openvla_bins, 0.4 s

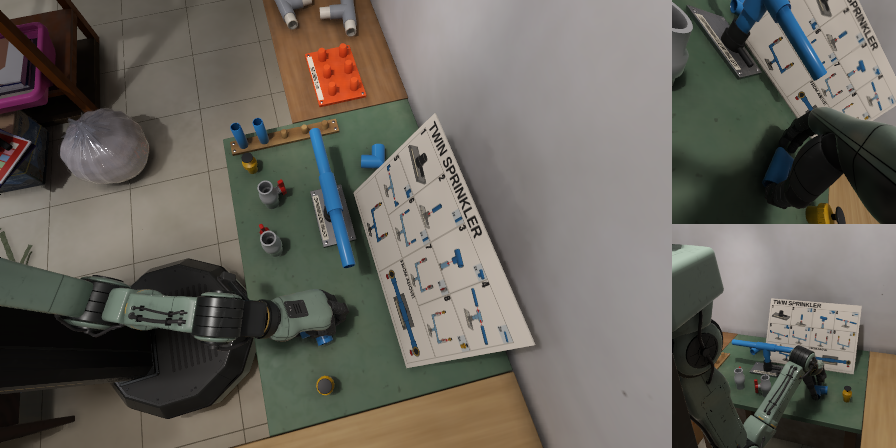R -47 214 769, 12 56 82, 92 -37 11, 65, tips 20 16 149, 31 100 150, 8 100 150, -13 48 79. Base. Camera 821, -2 -35 -94

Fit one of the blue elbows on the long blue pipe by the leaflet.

128 130 131 128 128 128 143 128 131 128 128 124 128 128 124 128 128 128 128 128 128 128
